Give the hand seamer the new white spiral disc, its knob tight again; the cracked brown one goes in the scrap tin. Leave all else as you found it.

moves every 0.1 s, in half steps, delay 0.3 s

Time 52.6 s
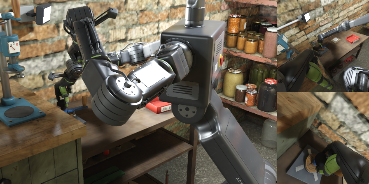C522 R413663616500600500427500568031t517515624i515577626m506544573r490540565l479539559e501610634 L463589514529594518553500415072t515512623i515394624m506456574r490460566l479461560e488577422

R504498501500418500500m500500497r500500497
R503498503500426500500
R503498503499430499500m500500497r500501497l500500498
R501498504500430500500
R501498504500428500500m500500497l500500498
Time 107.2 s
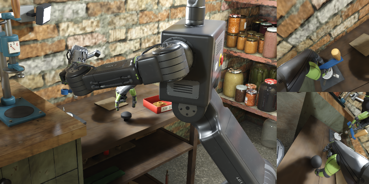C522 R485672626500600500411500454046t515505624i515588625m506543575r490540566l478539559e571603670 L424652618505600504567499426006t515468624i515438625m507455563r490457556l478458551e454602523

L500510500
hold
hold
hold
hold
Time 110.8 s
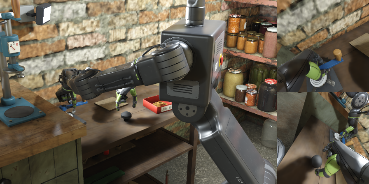C522 R486672626500600500411500454046t515505624i515588625m506543575r490540566l478539559e572603670 L420672622516598515567501425006t515468624i515438625m507455563r490457556l478458551e458608528

hold
hold
L503498497497500503500
L504500499497500506500
L503502500497502506500
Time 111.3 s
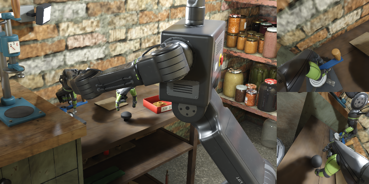C522 R486672626500600500411500454046t515505624i515588625m506543575r490540566l478539559e572603670 L420673622515598515567501426006t515468624i515438625m507455563r490457556l478458551e459608529

L504506499496502504500
L504508499494500506500
L503510500496500507500t503471488i507535482
L503506500t501490497i502513496
L503500497500500500500t500501500i500499500
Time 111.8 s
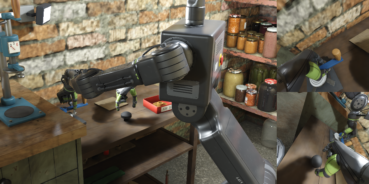C522 R486672626500600500411500454046t515505624i515588625m506543575r490540566l478539559e572603670 L421675622511599511566501425006t515468624i515438625m507455563r490457556l478458551e459608530

Lt501502500i500496500
Lt501503500i500494500
Lt500512500i500487500m500501505r500502504l501502503
Lt500511500i500489500m500501506r500501504l500501503
Lt500507500i500495500m500499507r500502507l501502505
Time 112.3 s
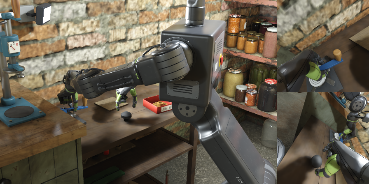C522 R486672626500600500411500454046t515505624i515588625m506543575r490540566l478539559e572603670 L421676622509599509566501425011t515471624i515435625m507455563r490457556l478458551e460608531

Lm500500506r500500504l500501503
Lm500500505r500500503
Lr500500502l500500502
Lm499500502r500500502
Lr500500502
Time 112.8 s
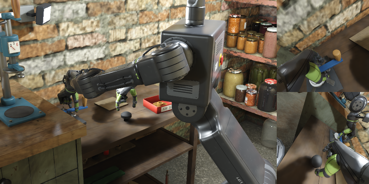C522 R486672626500600500411500454046t515505624i515588625m506543575r490540566l478539559e572603670 L421676622509599509566501425025t515481624i515425625m507456571r490459563l478460556e460608531

Lm500500501l501500502
R501500499 L501492499r500501501
R501512499 L503470497r500501501
R501528499 L504446496
R501534499 L508428486
R501530499 L515418476
R503528497 L526414458503502497500e461462437
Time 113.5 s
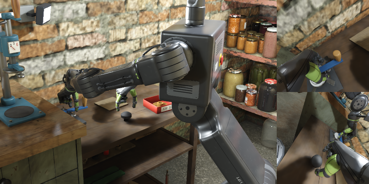C522 R486674626500600500411500454046t515505624i515588625m506543575r490540566l478539559e571604670 L421674622509599509566501425025t515481624i515425625m506456574r490460566l479461559e459607530

R503522497t500508500i500492500 L537418444504502496500
R501512499t500514500i500486500 L543422435503502494500
Rt500513500i500487500 L543422435503502494500
Rt500510500i500488500 L543424435503502494500
R500498497t501502500i501496500 L544426437503502494500
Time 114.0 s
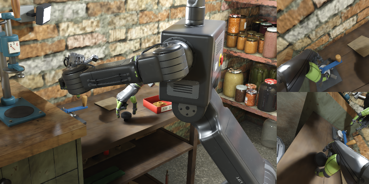C522 R486682626500600500411500454043t515507624i515587625m506543575r490540566l478539559e571608669 L426653615511599512566502425025t515481624i515425625m506456574r490460566l479461560e450599516

Rt501512498i501487498m500500497r500500497l501500498 L544424437503502494500
Rt502522495i502478495 L544424437503502494500e492466439
Rt502525494i503476494m500500497r500500497l501500497 L543424435503502494500e495464442
Rt502527494i503474493m500500497r500500497 L544426434501502493500e497464442
Ri504473493m500500497r500500497l500500498 L545426435503502491500
